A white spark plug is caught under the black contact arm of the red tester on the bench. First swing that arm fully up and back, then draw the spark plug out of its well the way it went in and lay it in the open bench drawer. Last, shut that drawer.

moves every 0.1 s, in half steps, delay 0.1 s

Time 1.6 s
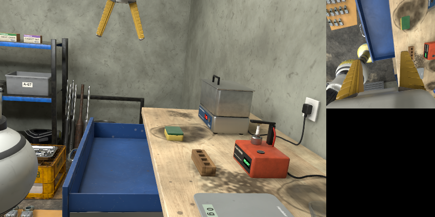C514 R467511501500600500599500512111e385432429

hold
R500504500
R500514500e500514500
R500528500e500530500
R500540500e500542500
R500550500e501544502
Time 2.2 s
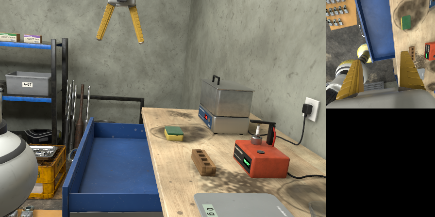C514 R467515501500600500599500512111e385434429

R500554500e501544502
R500548500e501544502
R500546500e500544500
R500546500e500544500
R500542500e500544500
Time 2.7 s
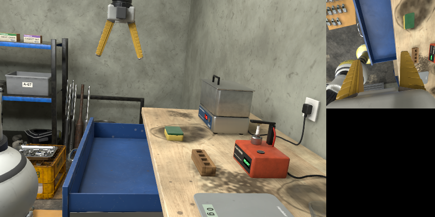C514 R467528501500600500599500512111e385446429

R500542500e500544500
R500542500e500544500
R500544500e500544500
R500540500e500544500
R500542500e500544500
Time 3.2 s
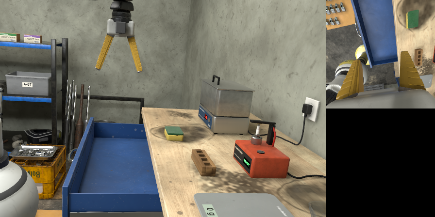C514 R467539501500600500599500512111e385457429

R500542500e500544500
R500536500e499544498
R500522500e499534498
hold
hold
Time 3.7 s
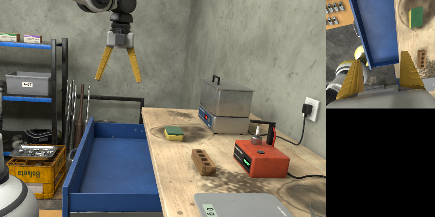C514 R467547501500600500599500512111e385468429

hold
hold
hold
R511504498503506501460
R526506496507512500460
R547512492514522500460
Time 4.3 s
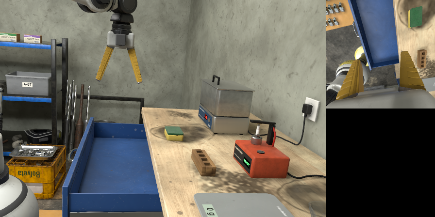C514 R469547501500600501600500510111e385468429

R564514488519530500500
R571516488522534498460
R572516487522534498460
R570514487521532496460
R571514488520534494460
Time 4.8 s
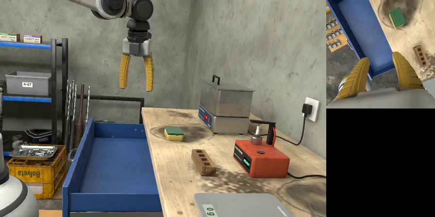C514 R485551498502598518599501483071e389468431

R572516487521534492460
R571516488521534492460
R571514486520534490465
R571514488519534488500
R572514487519534488500
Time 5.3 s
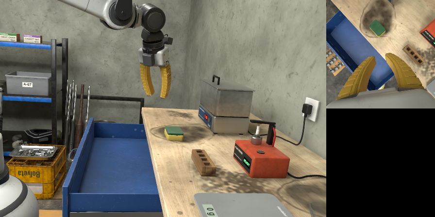C514 R503555495516593533589501455032e393469432

R572514487518534487500
R573514485516534485500
R571516486516534485500
R571514486515534483500
R572514487515534483500
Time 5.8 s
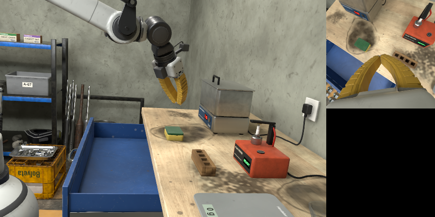C514 R522559492537584539572501431000e399469433

R571514486514534481500
R571514486512534481500
R571514486510534479500
R572514487510534479500
R572514487509534480500
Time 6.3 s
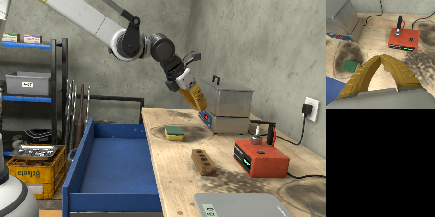C514 R541562488561572534548500412000e406471435

R571514486508534479500
R571514486505536478500
R571514486505534478500
R562512489503530482500
R549510491502524485500
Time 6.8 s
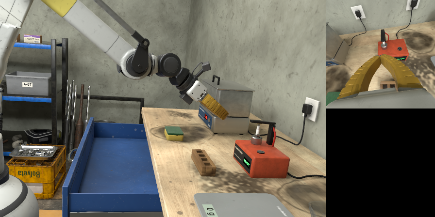C514 R559566484580558517521501402000e418475440

R527504495501516490500
R512502497
hold
hold
hold
R513512501
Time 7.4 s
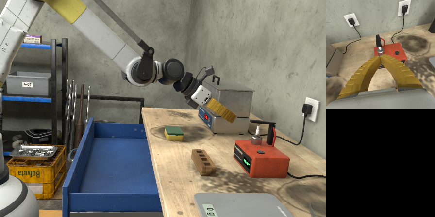C514 R564567483584553510511500401000e424478443

R528526503
R548538505500502500500
R558540506
R558530506
R551516506
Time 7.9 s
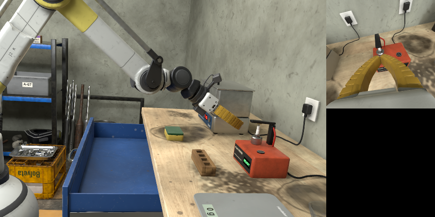C514 R573573484584553509511500401000e432484446

R537492503
R530476502
R520462502
R518452503
R524444504
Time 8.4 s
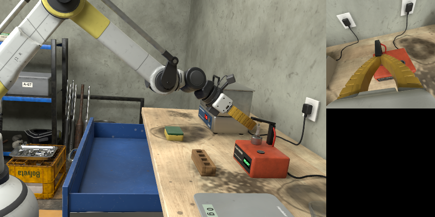C514 R582571485584553509511500401000e437487447

R535444504
R548452505
R555464505
R558476506
R554488504
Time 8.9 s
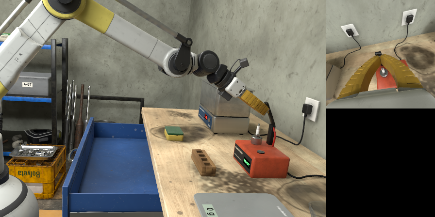C514 R592559486584554509511500401000e439489447

R544498503
R533502503
R518502503
hold
hold
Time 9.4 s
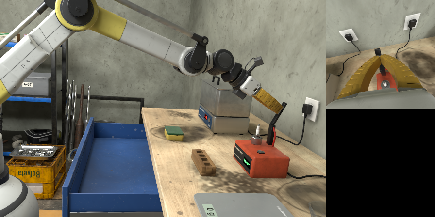C514 R602557487584553509511500401000e446495448

hold
R483504499501500497540
R465508496500500493500
R437512495500500488500
R419522492502500485500
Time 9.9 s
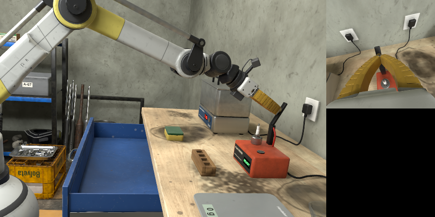C514 R599558486585551509511500401000e444493448

R419544492503500482500
R429564493503500482500
R455570496502500485500
R475562497500500488500
R489538498
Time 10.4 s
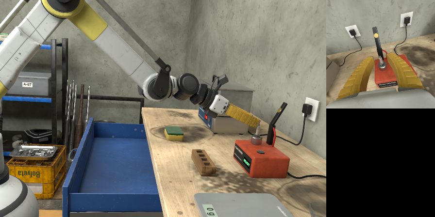C514 R581570485592537510511500401041e438488448

R496516500
hold
R500502500500500500500
hold
hold
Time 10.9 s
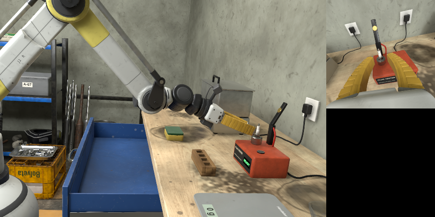C514 R580575484593534510511500401041e440490449

hold
R508502502
R521508503
R535514506
R542518507
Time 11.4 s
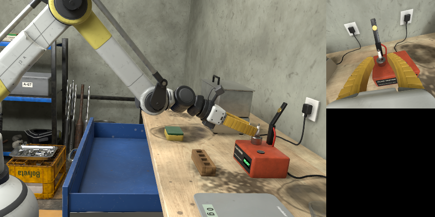C514 R582576485594534510511500401041e441491449

R538516507
R527510505500498500500
R511504502
hold
R500500500
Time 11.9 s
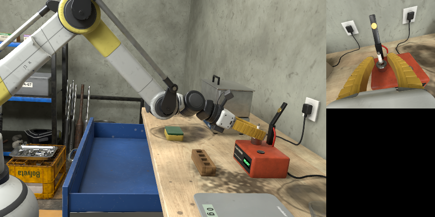C514 R589579486593534511512500401041e447496450

R500500500500500500468
hold
R501500502
R503500501
hold
hold
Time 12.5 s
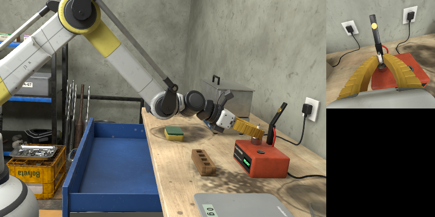C514 R590579486593534511512500401014e447496450

hold
R502502499500500500495
R502502499500500500504
hold
hold
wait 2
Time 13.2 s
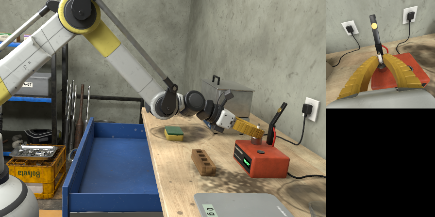C514 R590579486593534511512500401014e447496450

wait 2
R502492499
R502482499
R500466500
R497456499
R498462501
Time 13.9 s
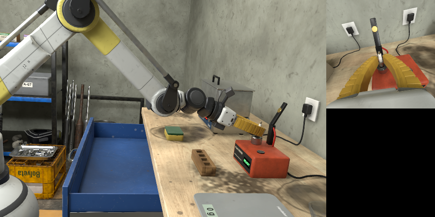C514 R590575486593534511512500401014e445495450

R500474500
R500486500
hold
hold
hold
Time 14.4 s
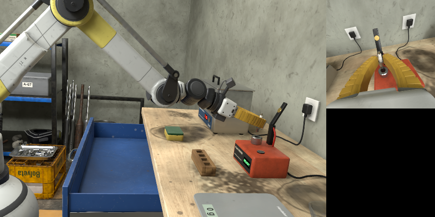C514 R590569486593534511512500401014e443492449

R480502506499500506500
R456502513499500513500
R422502523498500520500
R401504527498500527500
R387506531496500531500
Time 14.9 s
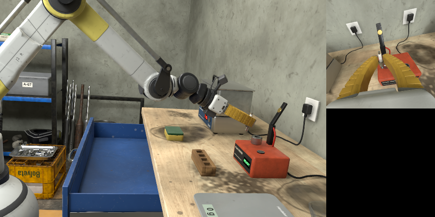C514 R579570489590543511512500401014e437488449

R384506530497500533500
R387508531497500533500
R385506532497500533500
R384506533495500534500
R385506532495500534500
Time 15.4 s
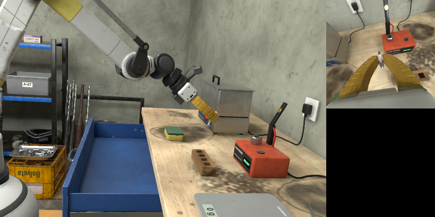C514 R549571497575565509511500401014e420477447

R384506533495500534500
R384506533497500533500
R384506533497500533500
R385506532497498533500
R383506532497498533500
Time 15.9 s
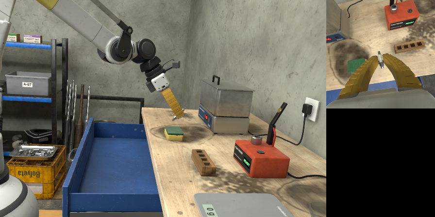C514 R520573505554584506511500401014e407472444

R385508532497500533500
R384512533496500535500
R385520532496500535500
R389534530495500534500
R394546527497500533500
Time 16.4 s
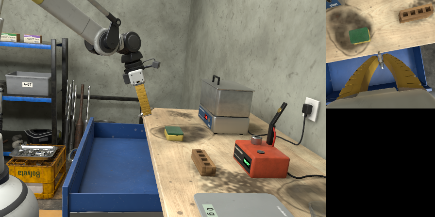C514 R491576513530595503512500401014e399470442

R405564525497500533500
R414580521497500533500
R431592518497500528500
R445602514497500525500
R460610508498500520500
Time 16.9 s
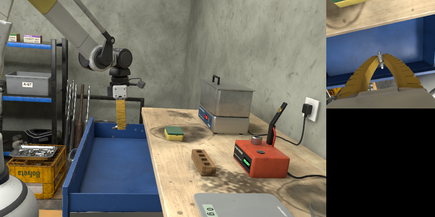C514 R469596518506600500512500401014e403473450

R473614503499500517500
R481616500498500515500
R486616500497500514500
R488612500499500513500
R490602499499500510500
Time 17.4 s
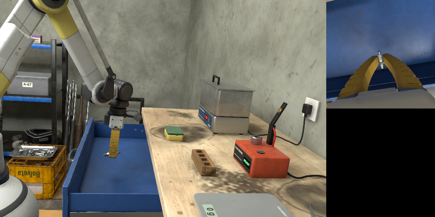C514 R462625519493600499512500401014e419484467

R493576497498500508500
R497550499
R500534500
R500526500500500500518
R500516500
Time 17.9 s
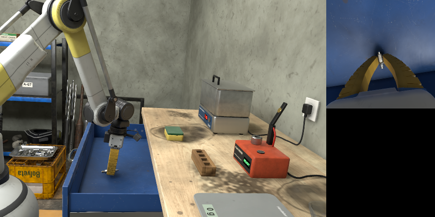C514 R461641518488599498512500401014e429496477

R500506500
hold
hold
hold
hold
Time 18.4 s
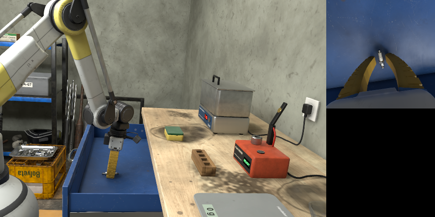C514 R461642518488599499512500401031e430498478

hold
hold
R498498501
R492484503
R484466505
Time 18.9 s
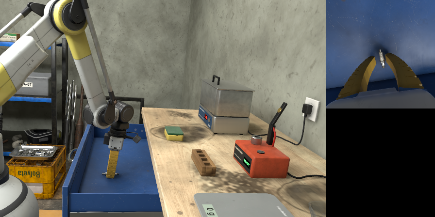C514 R461642519488599498512500401031e430498478

R471438511
R460418516
R451406517
R449404516
R441412519
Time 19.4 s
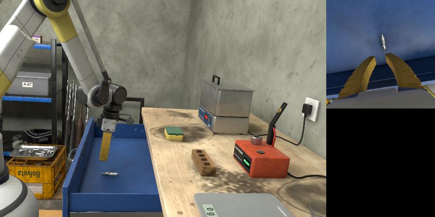C514 R452624522488599498512500401031e419486471

R430422520
R414444521
R405464522
R393480522
R393496522
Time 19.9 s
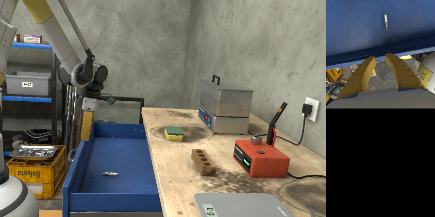C514 R432608527489599498512499401031e402476460

R395512521
R400528521
R424556515
R451584509
R478602507
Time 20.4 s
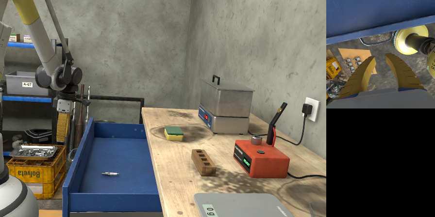C514 R408616531489599498512500401031e395476464

R495602503
R503582501
R503556501
R502526499
hold
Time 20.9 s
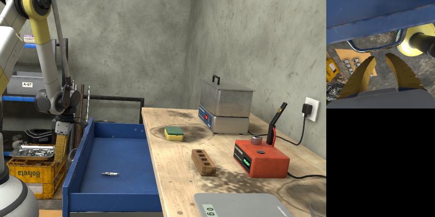C514 R407636532488599499512500401031e400489484

hold
hold
R514500503
R531500504500500496500
R561502506501500487500
R585504510504500481500
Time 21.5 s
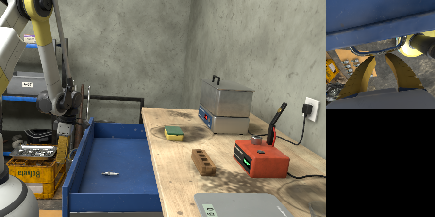C514 R410637532489599498512500401031e402490485

R611506515505500473497
R621506516504500469496
R621506516503500467508
R618504515505500466500
R620504514505500466500
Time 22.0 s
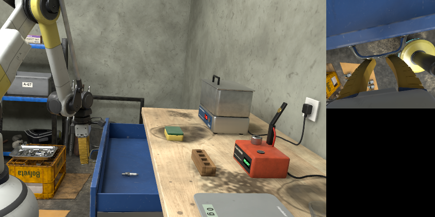C514 R435638535511599502513500401030e408492485

R620504514504500465500
R618504515503502467500
R617504516505500466500
R620502514505500466500
R617502513504500469500
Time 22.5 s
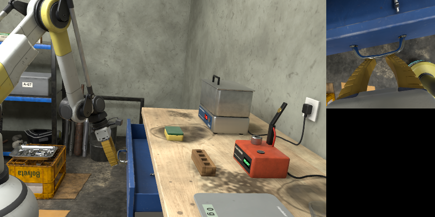C514 R466639539540592505512500401030e415498489

R615502513504500469500
R607502513503500472500
R585500510502500477500
R562500508502500485500
R538500504
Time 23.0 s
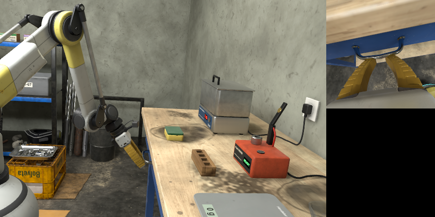C514 R493639542561579507512500401030e424507492

R525500503
R513500501502500499500
hold
R500500500
hold
